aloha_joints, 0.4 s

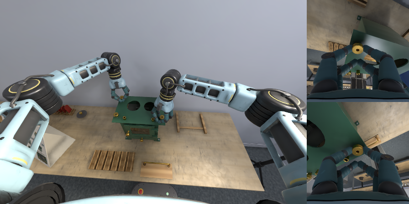R joints 81 23 -89 91 -85 85 11, 425 -11 300, -21 13 -97, -55 -83 1, 18, tips 19 -17 131, 19 17 131, -19 6 127, -19 -6 127. L joints 84 31 -91 59 -82 94 -45, 548 216 300, -24 -8 -97, 30 -95 1, 17, tips 19 16 130, 19 -17 131, -19 -6 127, -19 5 127. Torso joints 847. Base. Camera 133 7 782, 64 4 -77, 6 -100 0
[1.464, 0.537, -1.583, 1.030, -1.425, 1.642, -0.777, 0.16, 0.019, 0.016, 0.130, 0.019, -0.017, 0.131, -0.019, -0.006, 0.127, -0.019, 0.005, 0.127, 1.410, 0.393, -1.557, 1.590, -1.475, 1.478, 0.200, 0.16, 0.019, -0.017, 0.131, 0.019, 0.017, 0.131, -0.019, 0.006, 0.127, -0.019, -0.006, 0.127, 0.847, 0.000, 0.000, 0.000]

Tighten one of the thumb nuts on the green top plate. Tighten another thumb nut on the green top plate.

[1.509, 0.484, -1.668, 1.080, -1.597, 1.692, -1.701, 0.03, 0.019, 0.005, 0.126, 0.019, 0.002, 0.123, -0.019, 0.000, 0.124, -0.019, -0.001, 0.124, 1.398, 0.509, -1.564, 1.789, -1.673, 1.274, 1.317, 0.02, 0.019, -0.007, 0.127, 0.019, 0.001, 0.125, -0.019, 0.001, 0.125, -0.019, -0.002, 0.125, 0.847, 0.000, 0.000, 0.000]
